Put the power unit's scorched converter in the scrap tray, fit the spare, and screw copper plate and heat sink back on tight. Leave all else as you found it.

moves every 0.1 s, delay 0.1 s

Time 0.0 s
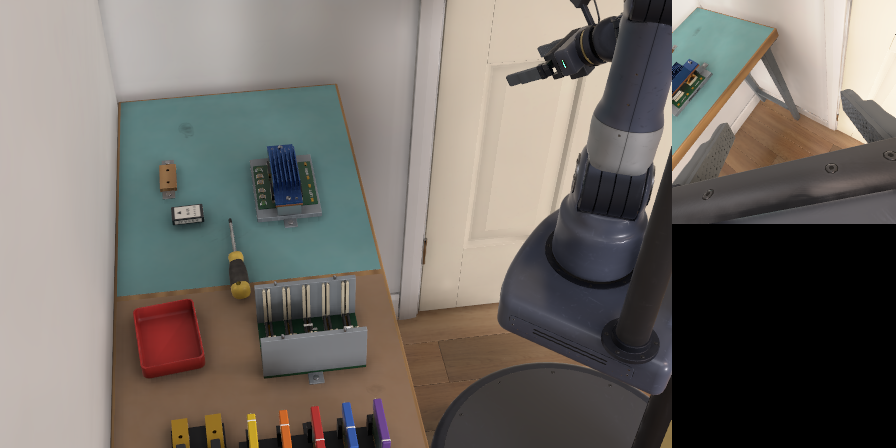C544 R586759622436561547560502580110e606666534

hold
B505502500
B517507500
B530513499
B536516499
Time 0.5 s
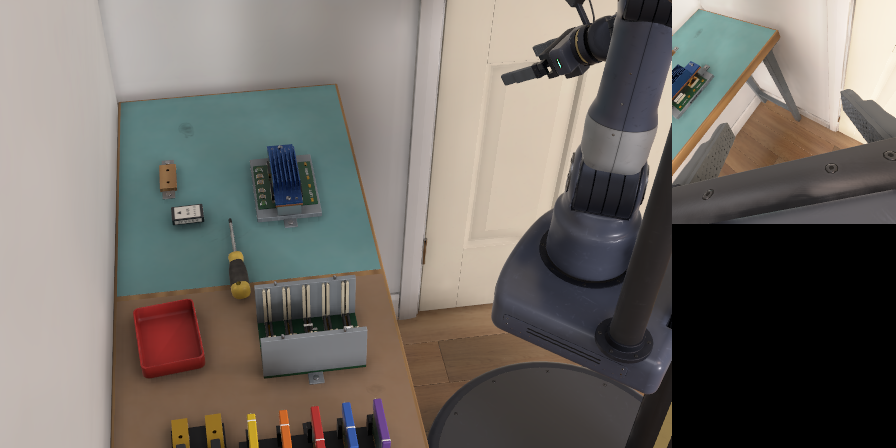C544 R581758623436561547560502580110e602666534

B532514499
B520509500
hold
hold
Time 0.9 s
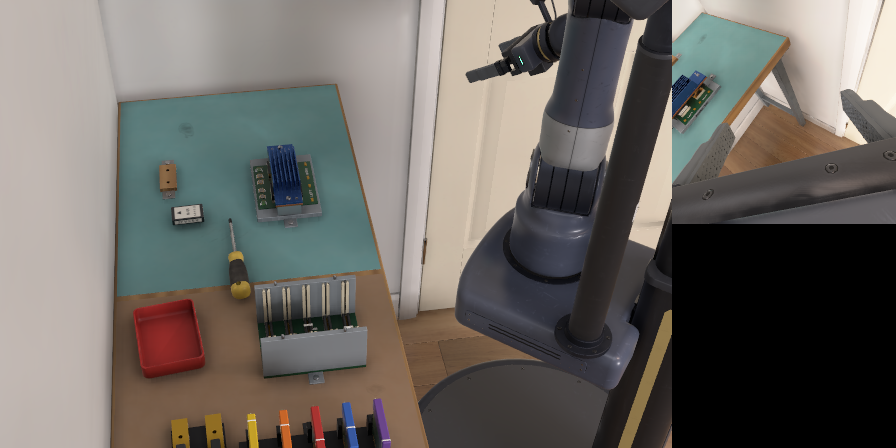C544 R568759625436561547560502580110e588666536

hold
hold
hold
hold
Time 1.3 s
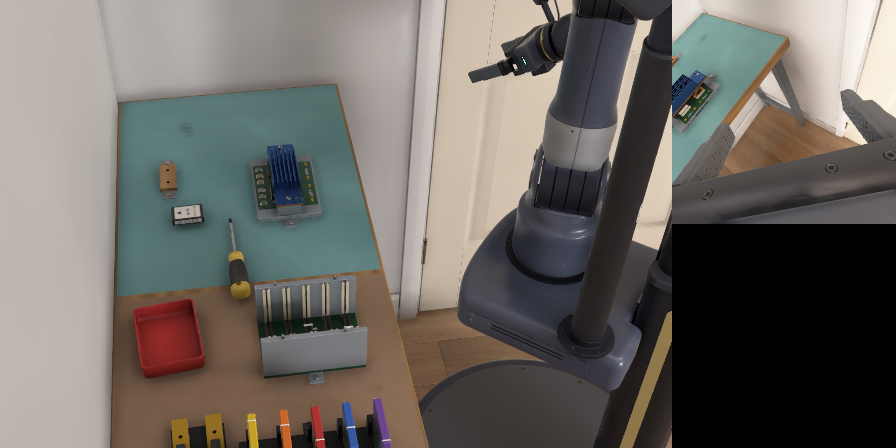C544 R569759624436561547560502580110e589666536

hold
R487503502508491488460
R474507503517481477460
R467508501519476473460
R466509498519475472460
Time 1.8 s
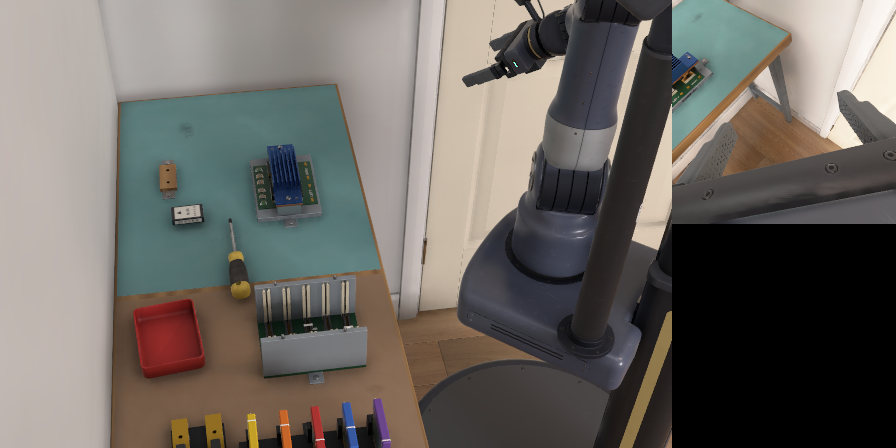C544 R563760625441566546548483586100e590666534

R465508494517475473462
R463508490515474474500
R462508486513475476500
R462508481512476478500
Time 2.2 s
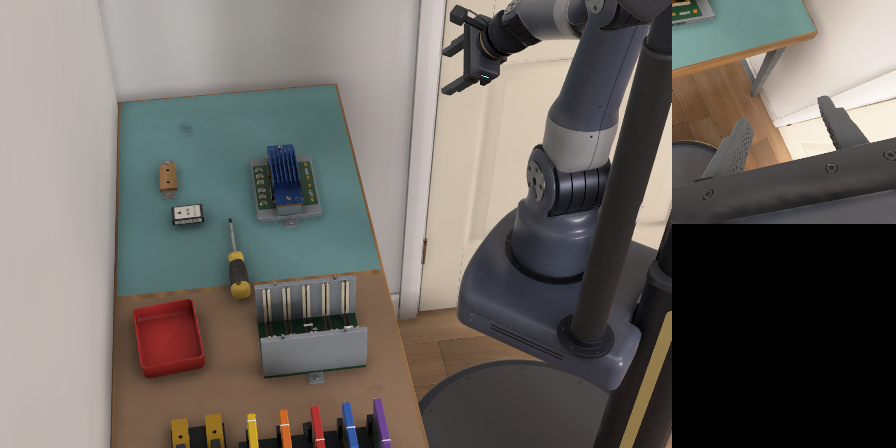C544 R548764623454577543498450587064e594666534

R459508473510477480500
R456508465508478481500
R456508458507481483500
R457508453505484486500
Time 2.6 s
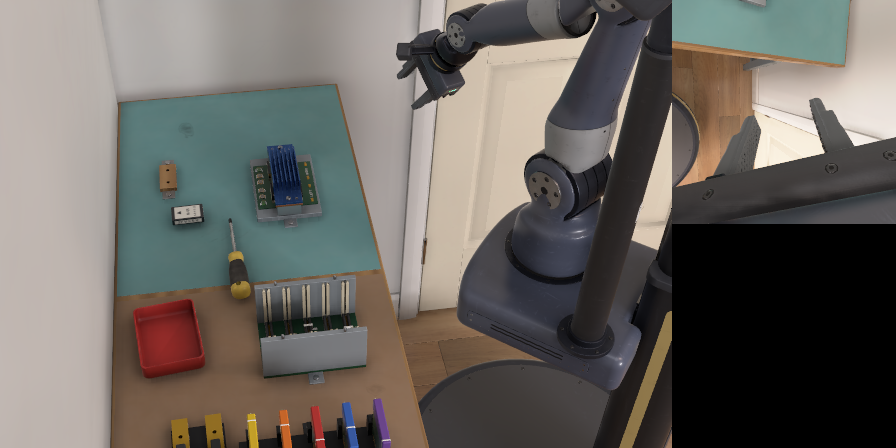C544 R529767613465584541454446570053e595666539

R460508450503486489500
R462509446503485488500
R465510444503485488500
R467511443503484487500
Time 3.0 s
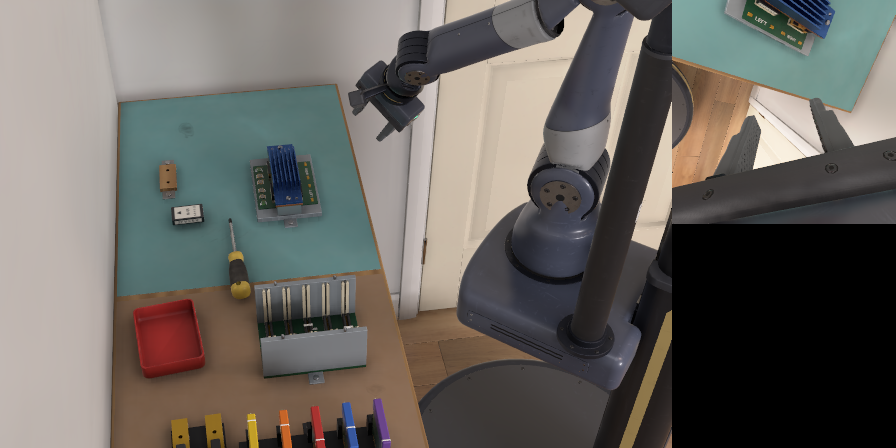C544 R510771591472587540429453553053e589665545

R472512442502483486500
R476513440502482485500
R476513441502482486500
R471513443501482487500
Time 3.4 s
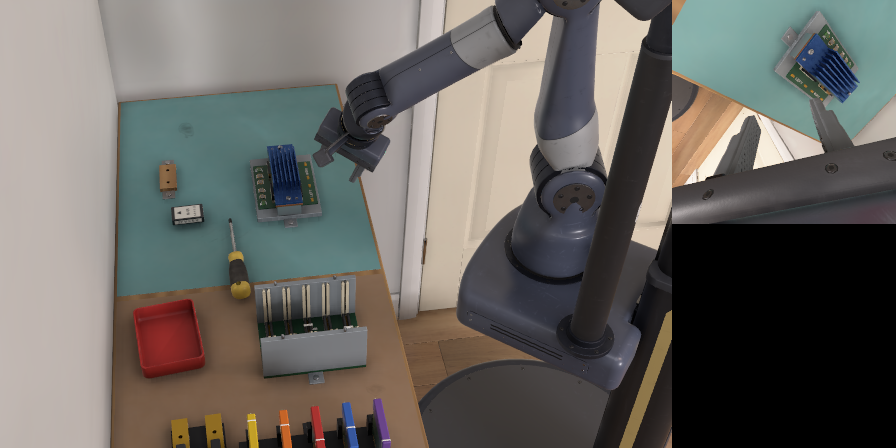C544 R497775566480590538411467530053e574667544

R465512448500485488500
R459512452500487489500
R454512454500487490500
R453511459500488491500
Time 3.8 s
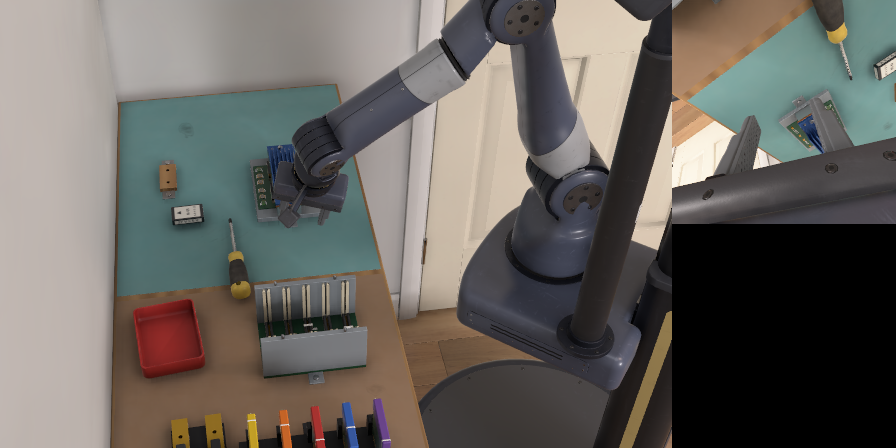C544 R480781543488592536402484507053e554674536

R455512463499488491500
R461515468499487491500
R474512478499489494500
R489506491
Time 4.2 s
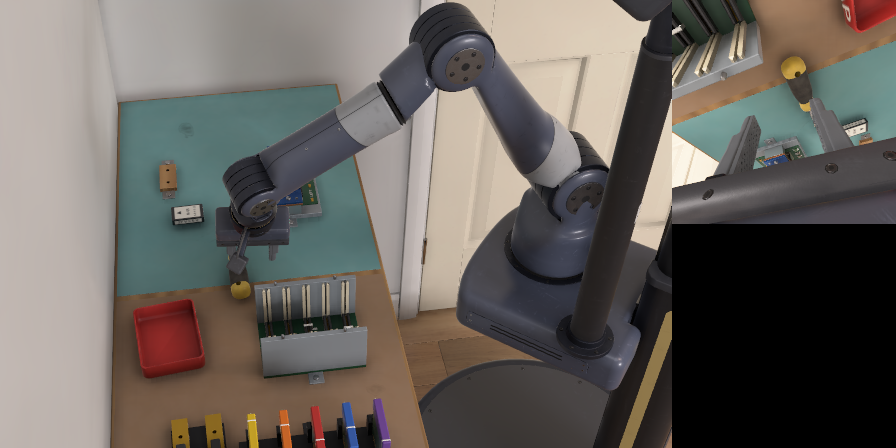C544 R461787526494594534401498489053e534687527

R499500499500499500500
hold
hold
hold
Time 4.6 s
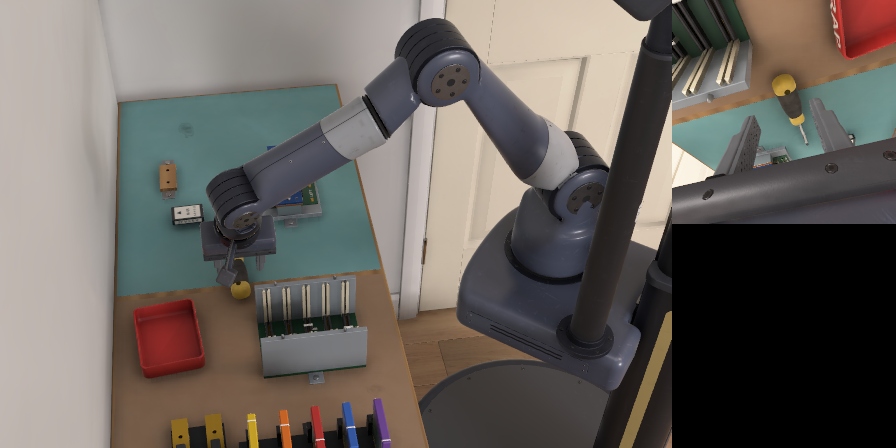C544 R458788524495594534401500485053e532690525

hold
hold
R502499502
hold
R501498501
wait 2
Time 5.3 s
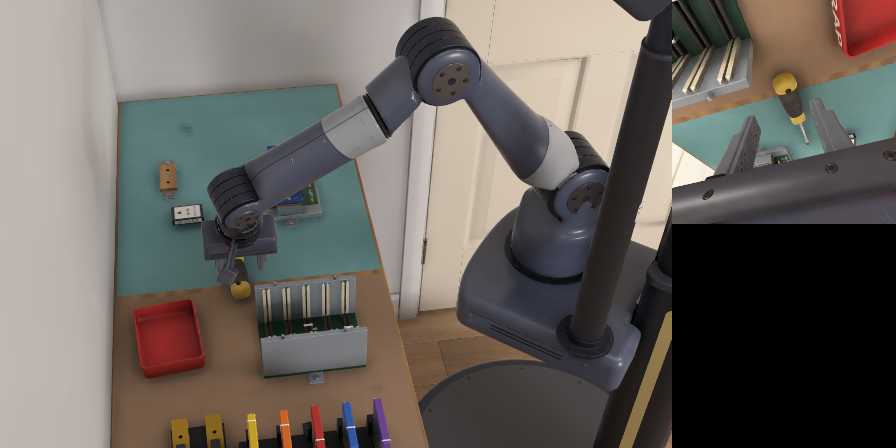C544 R458788524495594534401500485053e532689526

R499511506500499500500
R498523511
R497531515500499500500
R497531515
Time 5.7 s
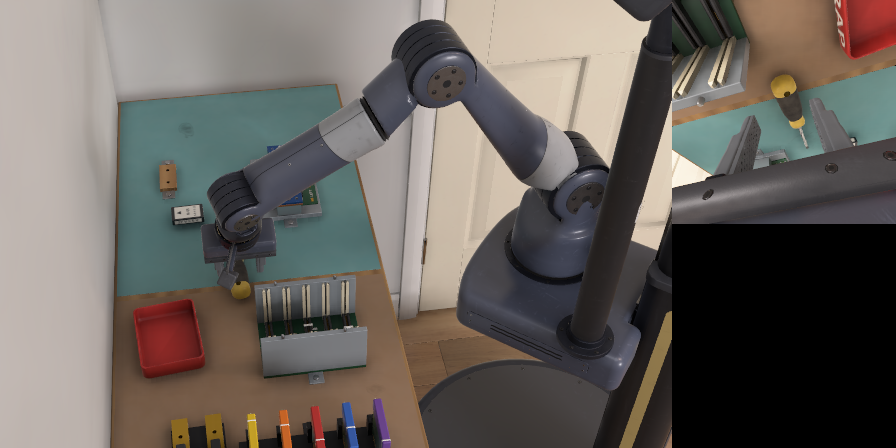C544 R457793526495594534401500484053e530691526

R498532514500499500500
R498528512
R499522509
R499516506
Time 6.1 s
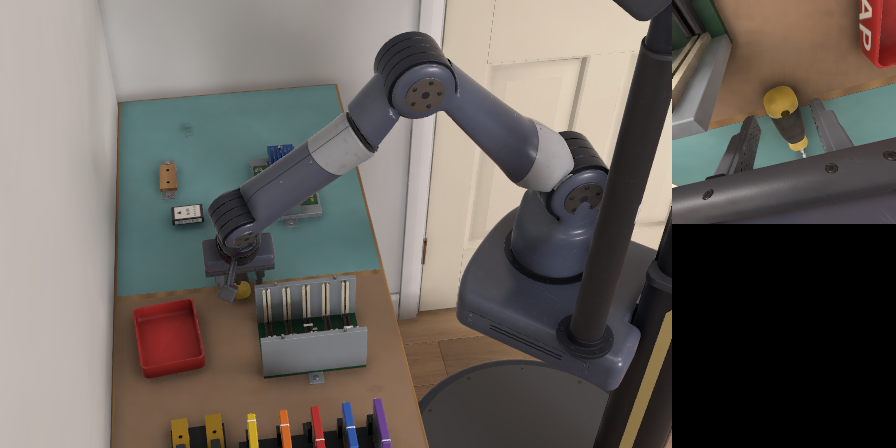C544 R456807532494594534402500483053e524697528

R500508503
hold
hold
R501499501500499500460
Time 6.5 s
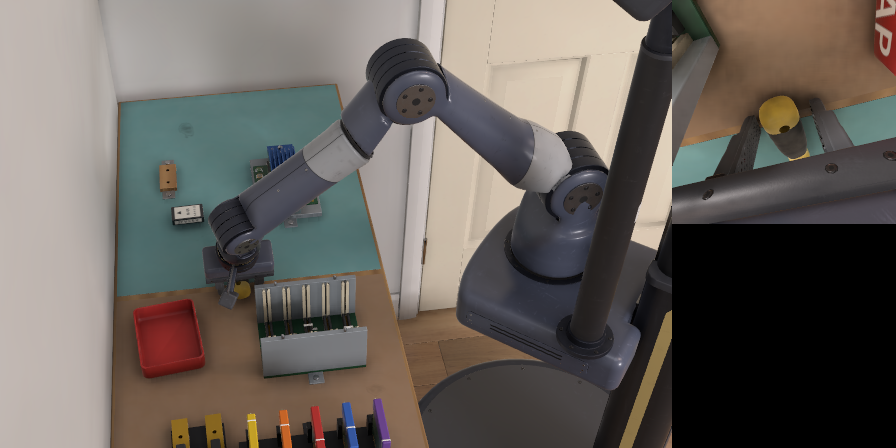C544 R456811534494594534402500482053e522699528

R501499501500499500460
R501499500500500500460
R501499500500500501460
hold
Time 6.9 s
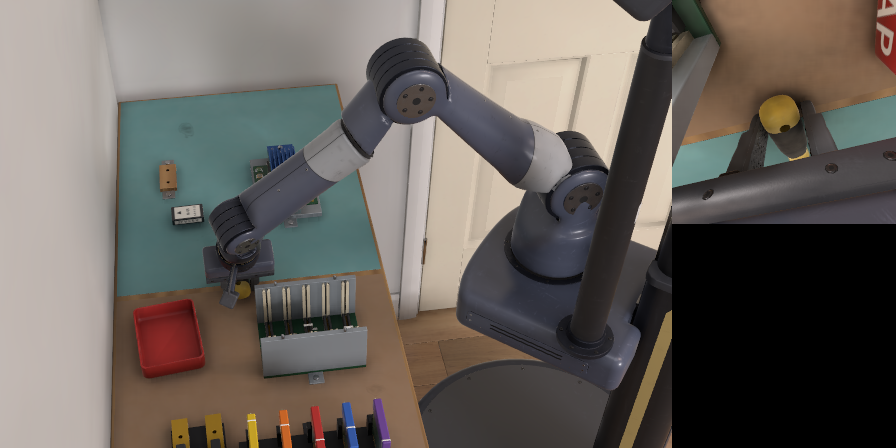C544 R456811534494594534402501482034e522699528

hold
R501495500498501501500
R501474499489504505500
R501449498480507510500
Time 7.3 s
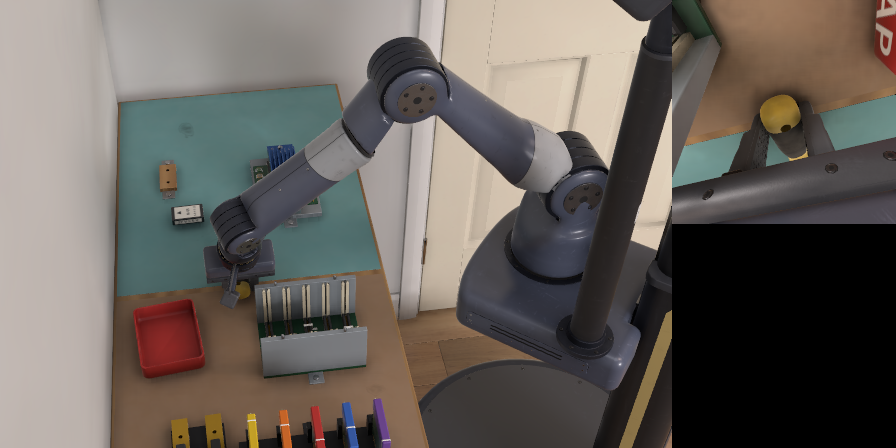C544 R456811534493594533402499482033e522698528

R503435499473509513500
R505434501469511514500
R507438505466512514500
R511445509464511512500
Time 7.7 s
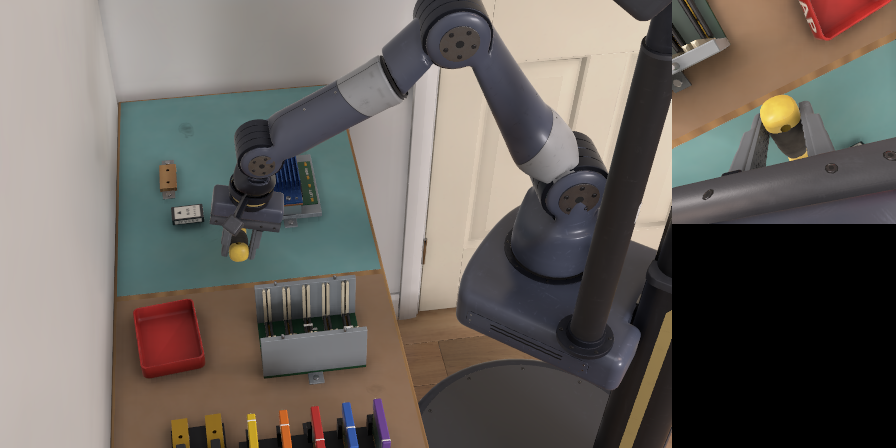C544 R456786533477597499403477500033e540681540

R516455514463510510500
R519465519462510509500
R522475525461509508500
R525484529460507507500
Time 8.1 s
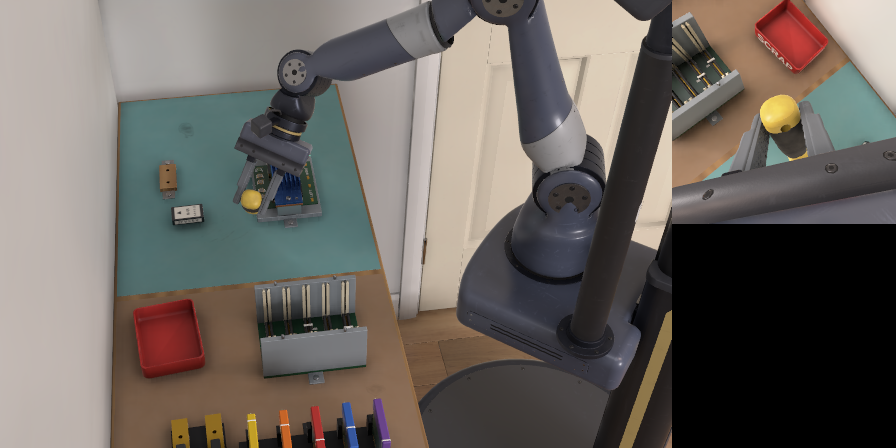C544 R463767539458579455410470531033e557672551

R527491531460506505500
R528496533460504504500
R525506530466502503500
R520516525473501503500
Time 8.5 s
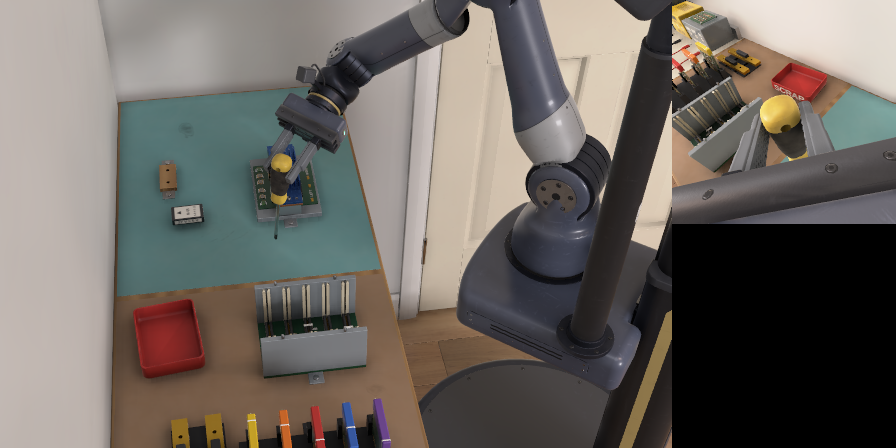C544 R475762552446537424416488553033e554676567

R512520514484500501500
R505518504494500500500
R501510498
hold
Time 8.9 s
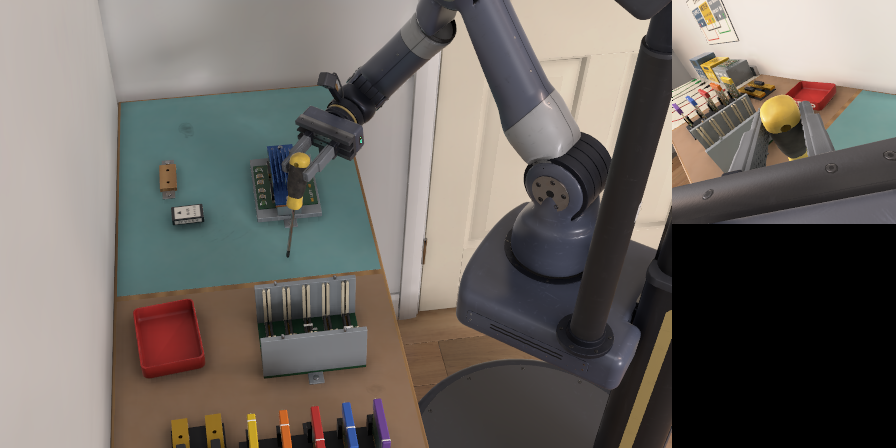C544 R480769559444514418417500556033e545686580

hold
R500504498512499492500
R500506497523499485500
R500508496529500482500
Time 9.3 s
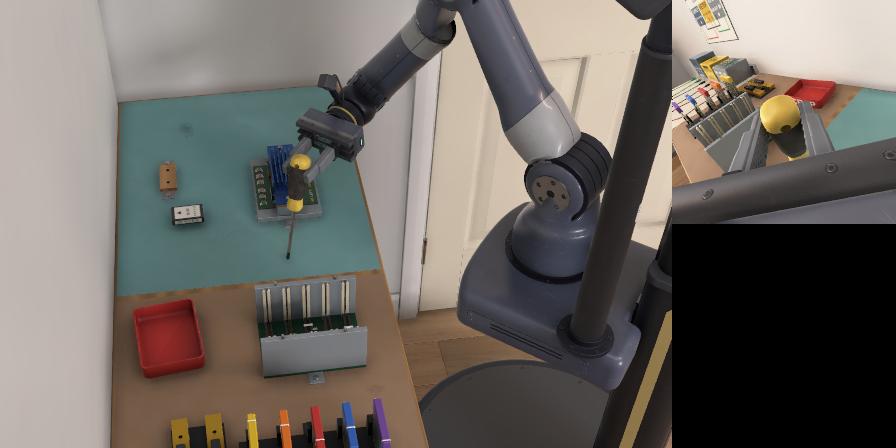C544 R480770559446520418417501556033e547685579

R500509498530501481500
R499509500532501481500
R500509500532501481500
R500509501532501481500
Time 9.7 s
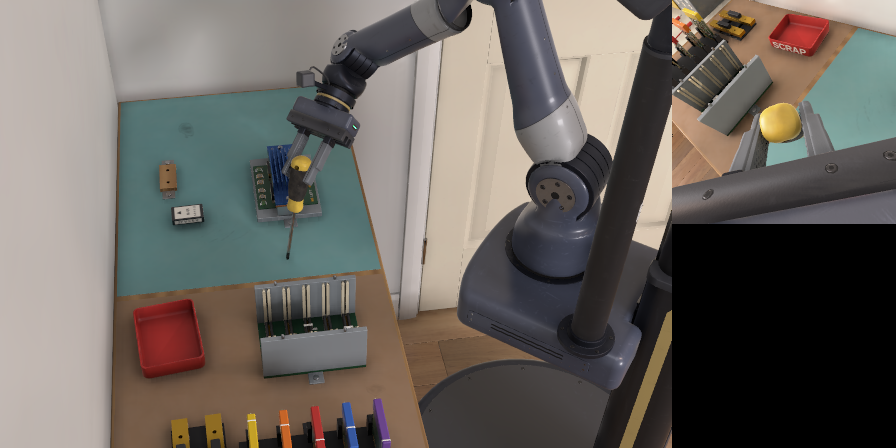C544 R481771558459564435416502555032e557674564

R501509500531501480500
R499508497530500480500
R496506492529500481500
R490504484526500483500
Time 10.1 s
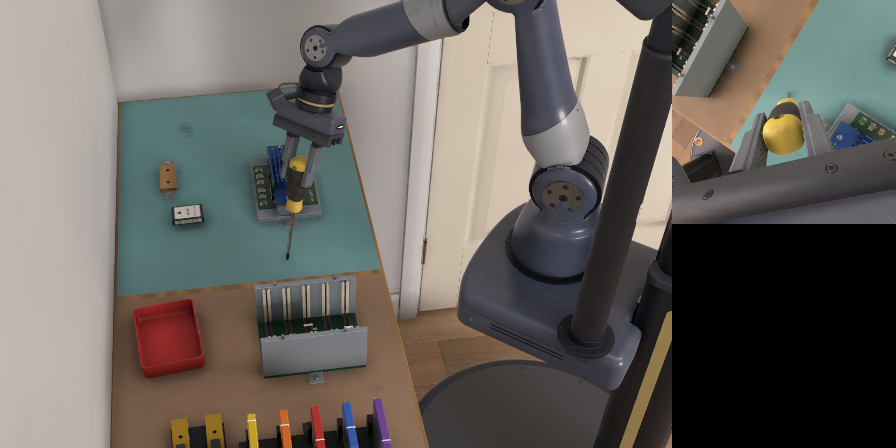C544 R480772558480593470417500556032e560671554

R487503479522500486500
R491504485514500492500
hold
hold
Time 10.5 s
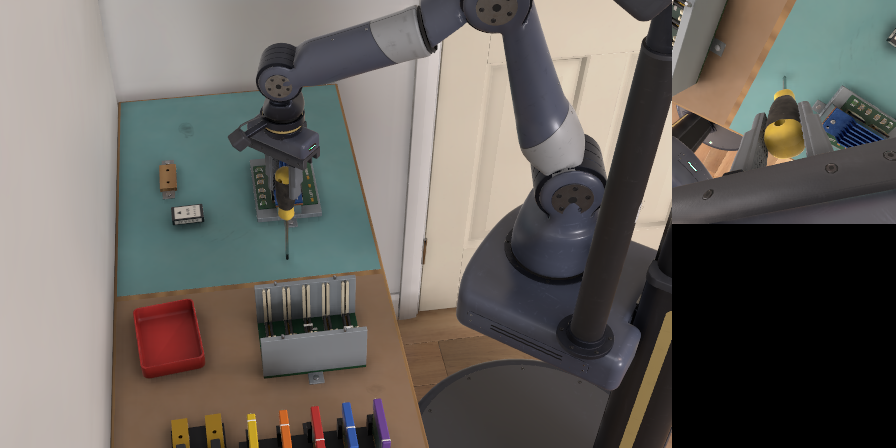C544 R475772551500600500417500556031e552674546

hold
R500484503500498500500
R500463507500495500500
R500450519500491501500
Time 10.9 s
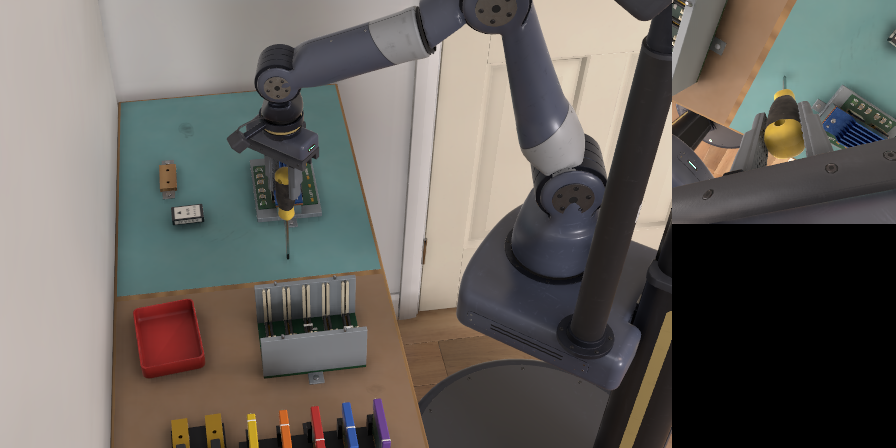C544 R476770551500600500416501555031e552674546

R501454531501487500500
R501467545501483500500
R501484552500481500500
R501497549500481500500
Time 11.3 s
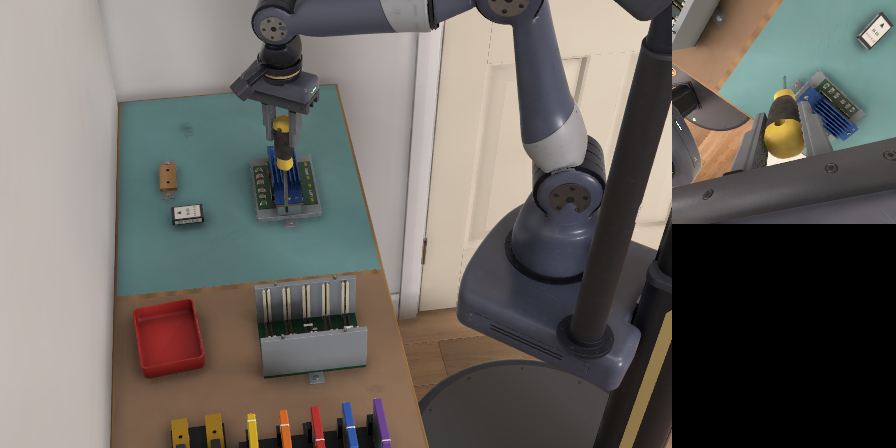C544 R476752564500600500407500538031e557672550

R501502540501483501500
R501502522501490501500
R501501508
hold
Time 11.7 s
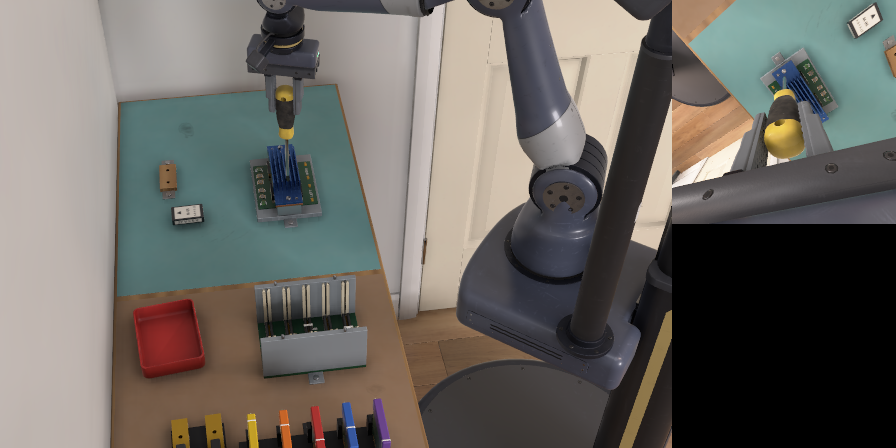C544 R476752581500600500401500516031e556673555

hold
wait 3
R501499499
hold
hold
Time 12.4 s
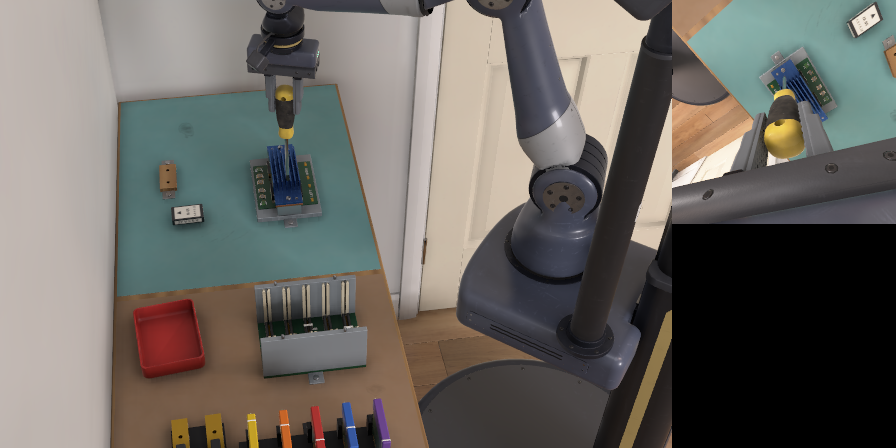C544 R476752581500600500401500516031e555673555

hold
R502509499
R502518498
R502519498
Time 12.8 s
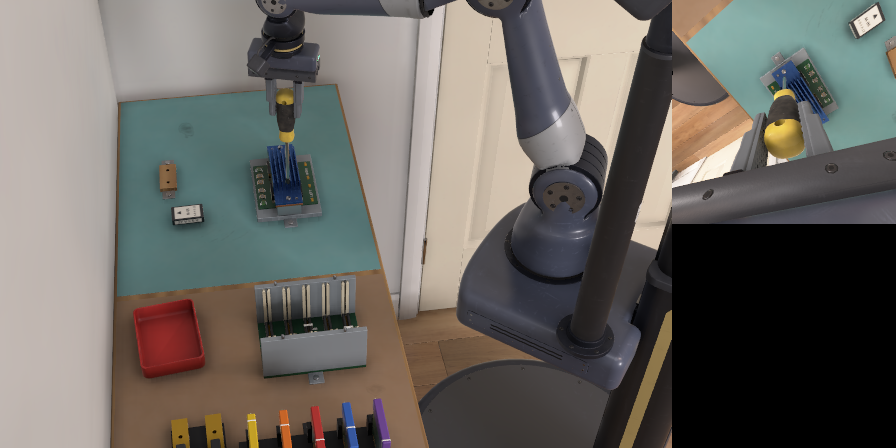C544 R476755580500600500401500516031e555673555

R502515499
R501511499
R501507500
R501504500
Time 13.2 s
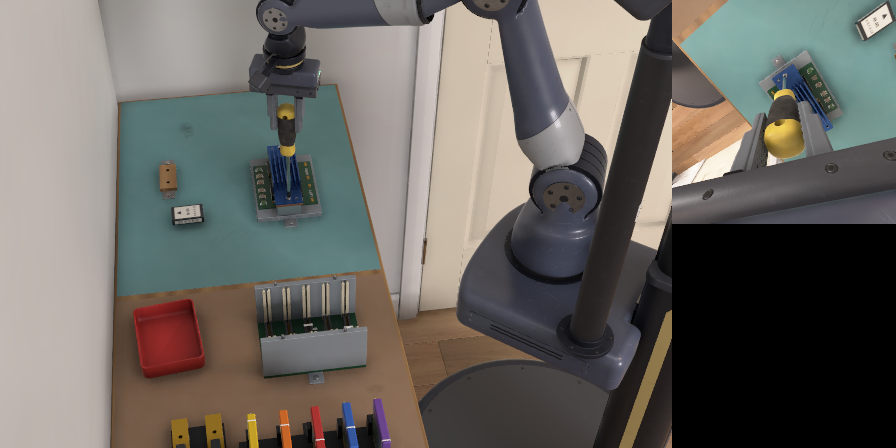C544 R476761580500600500401500516031e554674555

hold
hold
R502502500500477499500
R502502501500453499500
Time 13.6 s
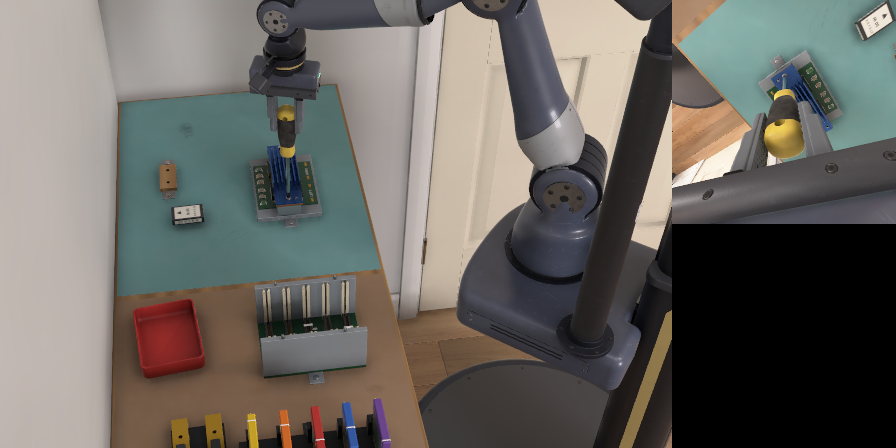C544 R476761580499600500401499512031e554674555

R503502501500444500500
R503501502500445500500
R502501502500444500500
R502501502501443499500
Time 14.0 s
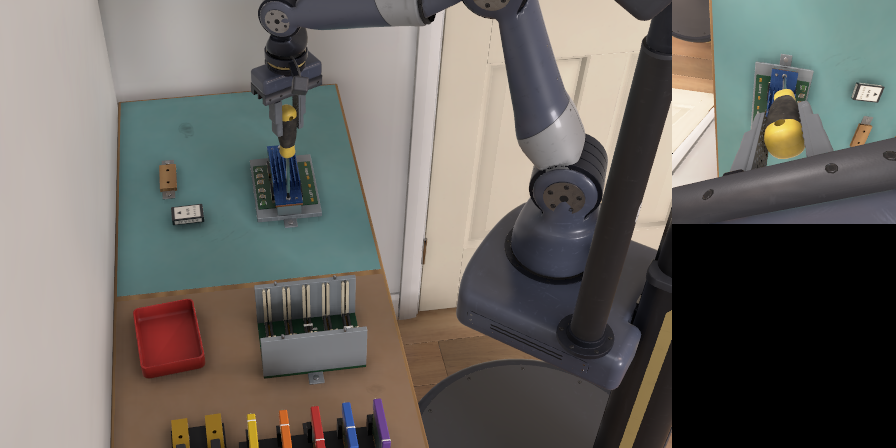C544 R477762580499600500423499436031e554674555

R502501502501443500500
R502501502501444500500
R501501503501444500500
R501501503501444500500
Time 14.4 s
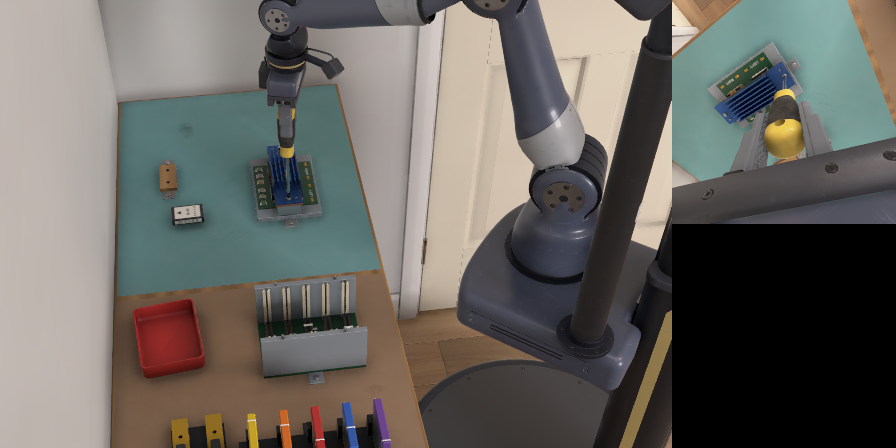C544 R477762581499600500497500400031e554674556

R500501503501445500500
R500501502501443500500
R500501502501444500500
R500501502501444500500
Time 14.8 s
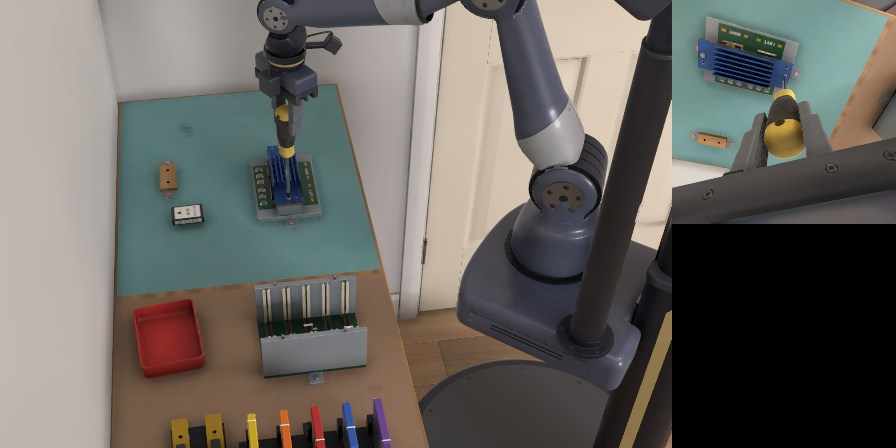C544 R477762581500600499572499431031e553674556

R499501501501444500500
R499501501501444500500
R499501500501444501500
R500501500501443501500
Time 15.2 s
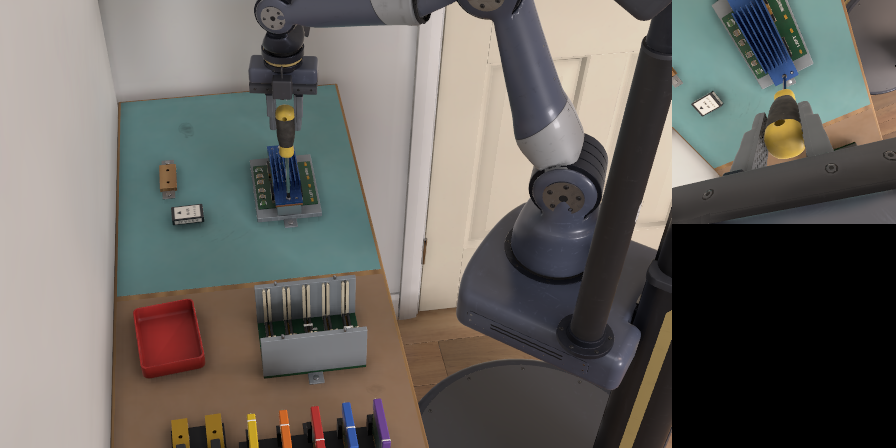C544 R476761581500600499600500508031e553675556

R500501500501444501500
R500501500501448501500
R500501500501468500500
R500501500501489500500
